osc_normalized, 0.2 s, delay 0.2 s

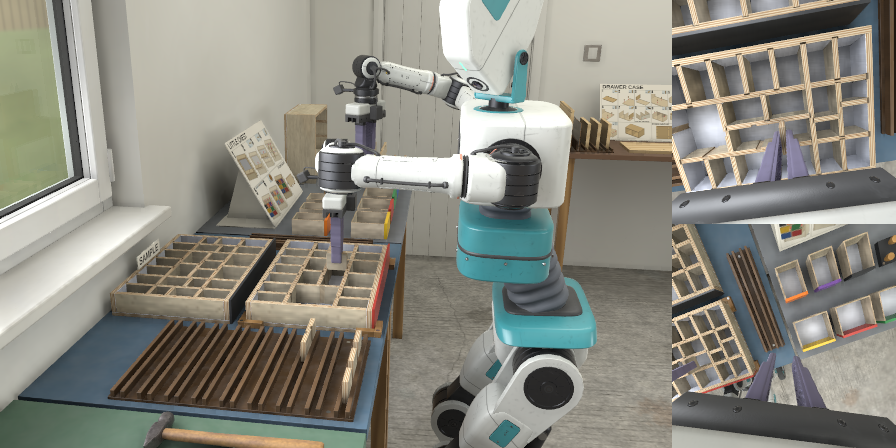R 399 -379 239, 0 0 -100, -45 -89 0, 30. L 421 -58 76, 0 0 -100, 1 -100 0, 9. Base. Camera 151 1437 666, 17 -93 -32, -98 -18 0

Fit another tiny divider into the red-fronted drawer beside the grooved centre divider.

[0.000, 0.000, 0.000, 0.000, 0.000, 0.000, 0.52, 0.000, -0.001, -0.111, 0.000, 0.000, 0.000, 1.00, 0.000, 0.000, 0.000]
